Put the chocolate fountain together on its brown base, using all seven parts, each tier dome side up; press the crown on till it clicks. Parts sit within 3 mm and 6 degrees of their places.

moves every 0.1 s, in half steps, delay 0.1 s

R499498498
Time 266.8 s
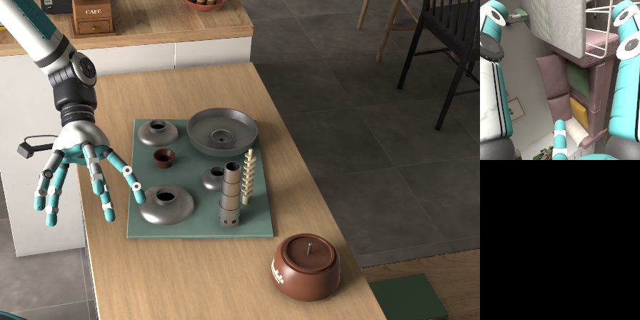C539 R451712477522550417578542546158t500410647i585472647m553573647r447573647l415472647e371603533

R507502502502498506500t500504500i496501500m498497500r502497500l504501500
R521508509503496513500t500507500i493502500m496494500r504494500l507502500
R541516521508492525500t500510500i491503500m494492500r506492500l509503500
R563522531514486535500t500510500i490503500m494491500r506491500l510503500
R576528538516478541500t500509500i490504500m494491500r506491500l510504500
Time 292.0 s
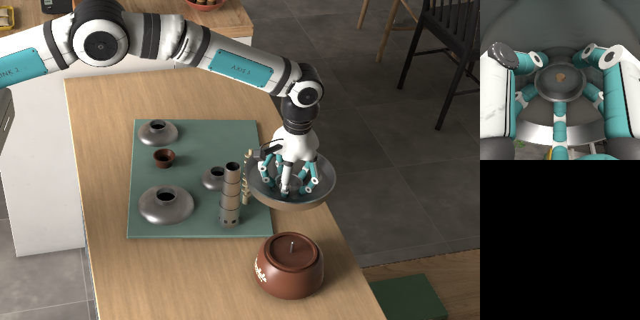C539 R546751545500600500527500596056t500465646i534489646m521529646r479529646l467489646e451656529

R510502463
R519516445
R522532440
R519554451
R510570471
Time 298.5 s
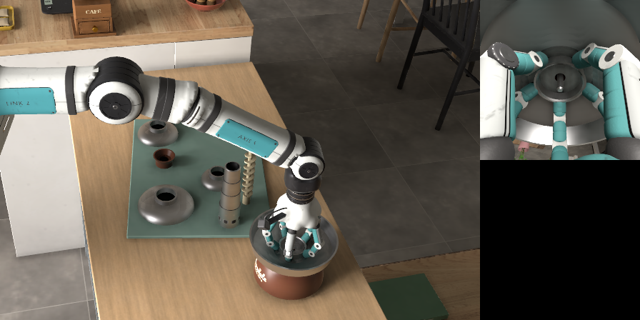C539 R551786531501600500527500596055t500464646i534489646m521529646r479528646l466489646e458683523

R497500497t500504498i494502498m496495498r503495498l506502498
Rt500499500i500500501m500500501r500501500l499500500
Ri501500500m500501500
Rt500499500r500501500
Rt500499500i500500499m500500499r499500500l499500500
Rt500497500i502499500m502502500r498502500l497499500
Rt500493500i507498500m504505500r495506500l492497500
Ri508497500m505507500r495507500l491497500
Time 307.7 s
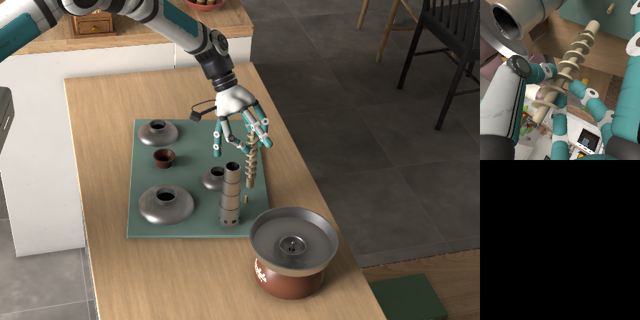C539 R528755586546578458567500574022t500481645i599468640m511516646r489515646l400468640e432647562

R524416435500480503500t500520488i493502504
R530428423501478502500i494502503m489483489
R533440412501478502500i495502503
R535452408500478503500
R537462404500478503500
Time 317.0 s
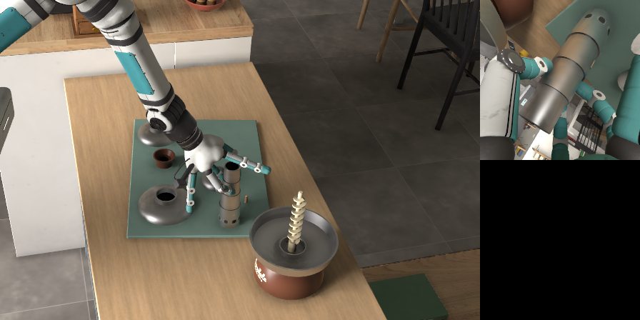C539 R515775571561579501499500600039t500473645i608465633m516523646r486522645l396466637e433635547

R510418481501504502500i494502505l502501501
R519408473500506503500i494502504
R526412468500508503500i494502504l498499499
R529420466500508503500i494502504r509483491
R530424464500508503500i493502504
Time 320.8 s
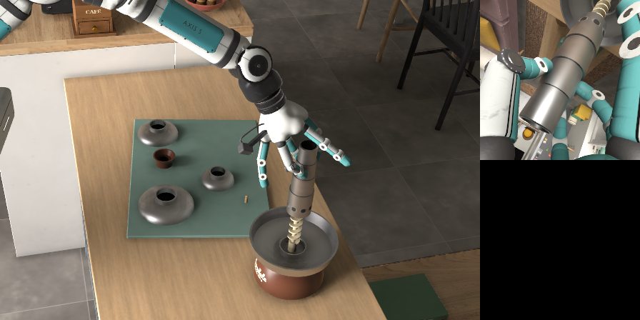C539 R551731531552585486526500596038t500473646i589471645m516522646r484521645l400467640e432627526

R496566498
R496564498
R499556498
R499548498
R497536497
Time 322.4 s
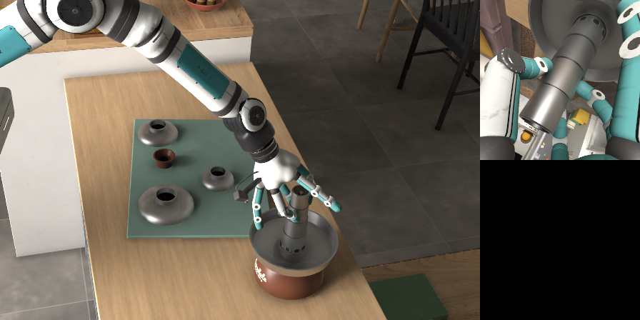C539 R551758531552584486526500597038t500472646i589471645m516522646r484521645l401467640e442639527

Rt500487506i499500501m511512506r490511505l506502504
Rt500456506i497501501m523531506r474535506l510504505
Rt500446502m533546501r469544502l511504505
Rt500452496m527540497r475538498
Rt500474494m518526494r483526494l504501501
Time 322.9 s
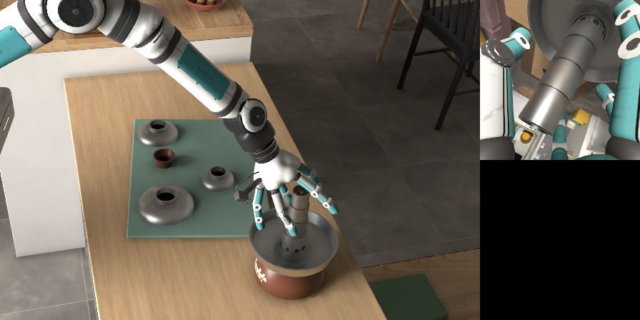C539 R551758531552584486526500597135t500422650i586472646m545561651r456559651l413472646e442639527

Rt500488497m508512496
hold
Rt500498499
R496494498t500505499i497501500m499499499r500499499l502501500
R490480501t500510500i494502501m497496500r503496500l505502500
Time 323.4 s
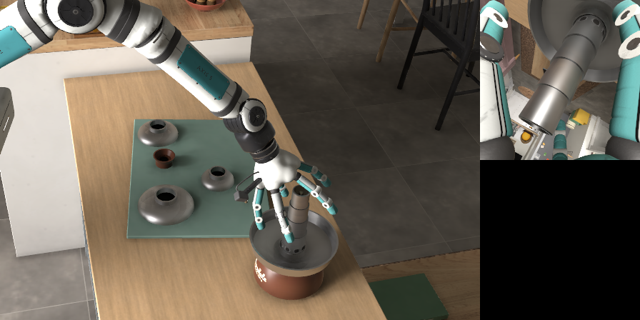C539 R551758531552584486526500597158t500411647i585472646m552572647r448572647l415472647e442639527

R483464501t500512500i491503500m495493500r505493500l508503500
R473442505t500510500i490503500m494492500r506492500l509503500
R464428507t500507500i490503500m494492500r506491500l510503500
R458434509t500505500i490503500m494492500r506491500l510503500
R455456514t500504500i490504500m494491500r506491500l511503500
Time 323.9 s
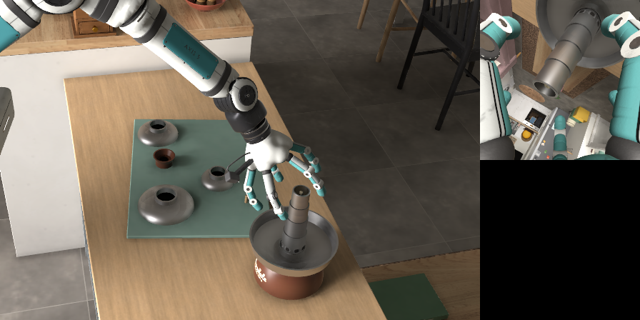C539 R544744533552584486526499597133t500426647i571477647m544561647r456561647l428477647e432627527

R443488529500496506500t500504500i489504500m494491500r507491500l511503500
R431514542501492510500t500505500i489504500m494491500r507491500l511504500
R422534547500488516500t500507500i489503500m493491500r507491500l511504500
R420544548501484520500t500508500i489503500m493491500r507491500l511504500
R420548551501482523500t500508500i489504500m493491500r507491500l511504500
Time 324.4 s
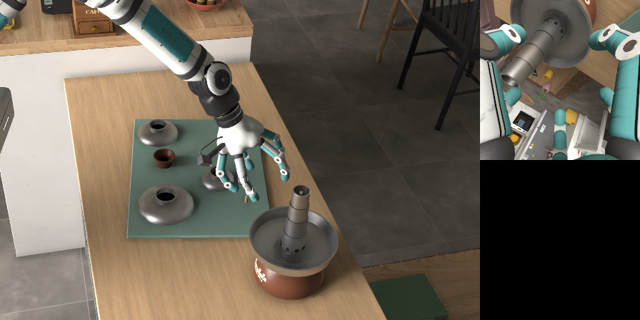C539 R526748545544589491518502598106t500435647i555482647m535548647r466547647l444482647e426622531

R422550550501482523500t500508500i489504500m493491500r507490500l511504500
R420550551501482523500t500508500i489504500m493490500r507490500l511504500
R422548550501482523500t500509500i495501500m497496500r503496500l505501500
R422546550501482523500t500510500i495501500m497496500r503496500l505501500
R422548550502482524500t500510500m498497500l503501500
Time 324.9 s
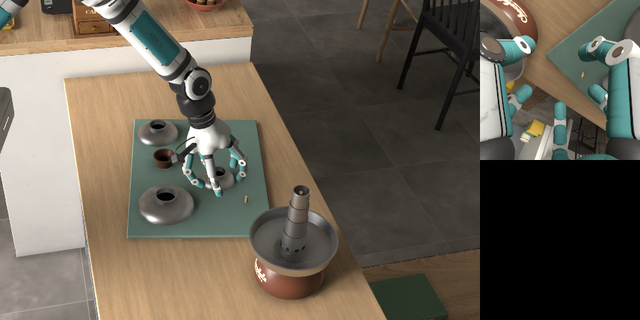C539 R505762560526597497500503600081t500448647i543486647m527538647r473537647l456486647e426624538

R422550550502482524500t500501499m498498499r502498499l503501499
R422548550501482523500t500506498i489504497m492490497r507490497l512504497
R422548550501482523500t500502500i499500500m499499500r500499500l501500500
R423550549501484520500t500504500i501500500
R429556543500488516500t500500501i502500501m501501501r499501501l498499501
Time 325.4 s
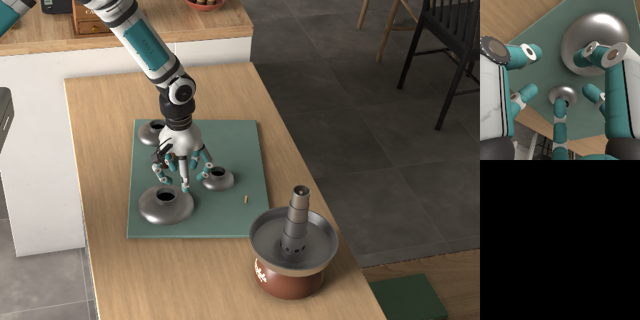C539 R483776575505600500484501599068t500455646i538487646m523533646r476533646l462487646e428630547

R440560537501492510500t500502500i503499500m502502500r499502500l497499500
R464554522502496506500
R484542508t500502500
R496522498
hold
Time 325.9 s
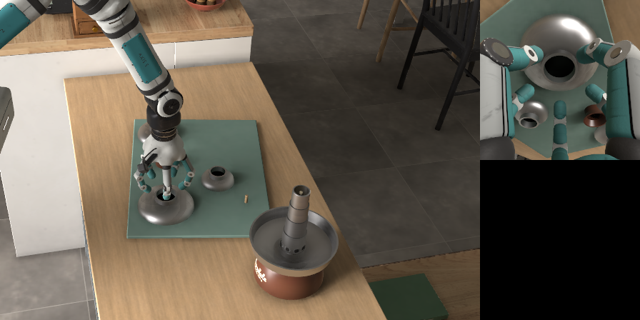C539 R475789580500600500480500598070t500457646i541487646m525535646r475534646l459487646e431638553

hold
R499496498
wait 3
R500496500
hold
R499498498
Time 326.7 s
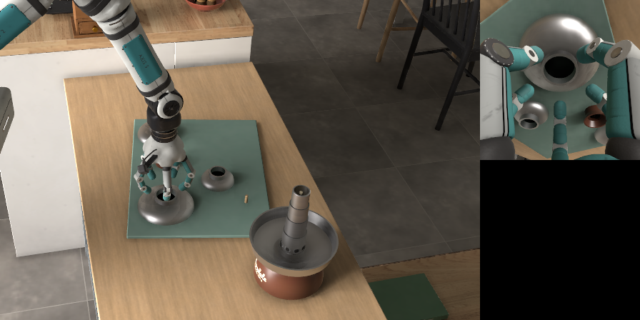C539 R475789581500600500480500598070t500457646i541487646m525535646r475535646l459486646e431638553

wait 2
R500504503
R504514507
R502528506
R501536502
R499532498
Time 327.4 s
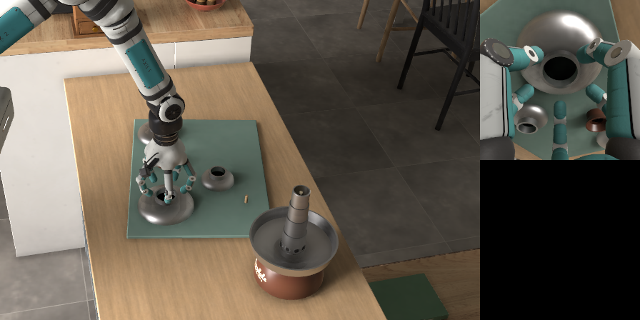C539 R476795582500600500480500598070t500457646i541487646m525535646r475535646l459486646e434643555

R497524497
R499512498500500500500
hold
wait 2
Rt500503500i497501500m498498500r502498500l503501500
Rt500507500i494502500m496495500r504495500l506502500
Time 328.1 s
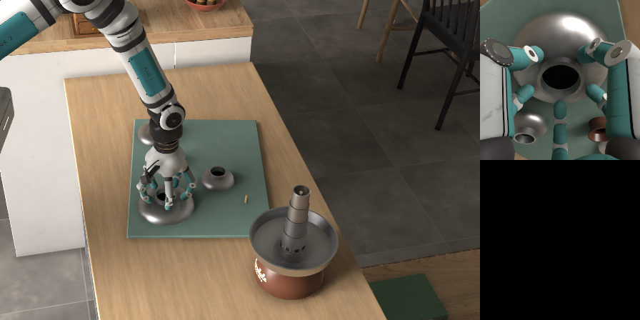C539 R476798582500600500480500598069t500457646i541487646m525535646r475534646l459487646e435645556

Rt500510500i491503500m494492500r506492500l509503500
Rt500502500i499500500m500499500r500499500l501501500
Rt500507498i490503497m494492497r506492497l510503497
Rt500515494i479507491m487482491r512483491l520507491
Rt500524489i468511483m480472483r520473483l532510483
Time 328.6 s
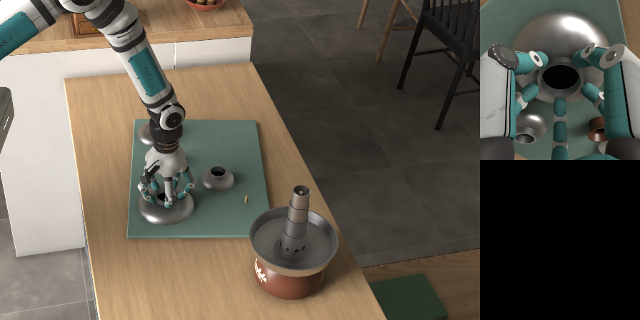C539 R476798582500600500480500598052t500466646i532489645m520528645r480527645l468490645e435645556

Rt500523489i469510483r519473483l530510484
R499488498i470510484r519474484
R497472497
R502450493t500515492i475509486m484479486r515480486l525509486
R514422488500502500500t500514493i476509487m484481487r513481487l523507487
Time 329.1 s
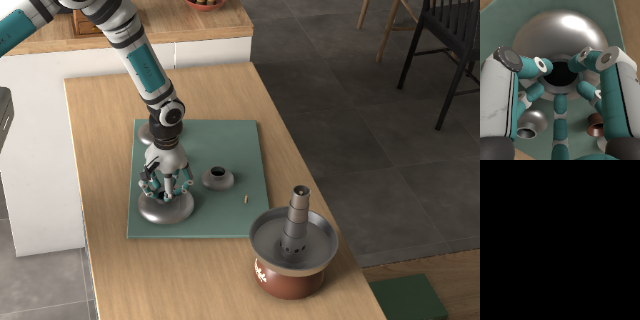C539 R476793582500600500480500598040t500472643i528489644m519522644r484523644l472491644e433641555

R526404481500506500500t500513494i478509489m485483489r512482489l521506489
R535402473500508500500t500512495i480508490m486484490r511484490l520506490
R546408467500510500500t500511495i481508490m487485490r510485491l518506491
R556412464500514500500t500510496i482507491m488486491r510486492l517505492
R562418459498514501500t500509496i483507492m489487492r509487493l516505493
